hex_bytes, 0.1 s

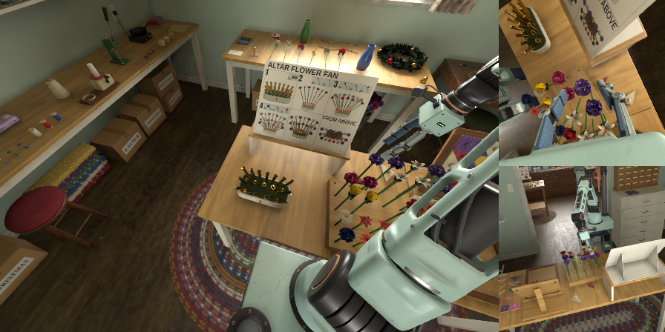R 473 475 405, -25 97 8, 50 5 87, 72. Base. Camera 787, 0 82 57, 100 0 0

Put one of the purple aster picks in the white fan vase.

7D87F687F8008008007A4800800800
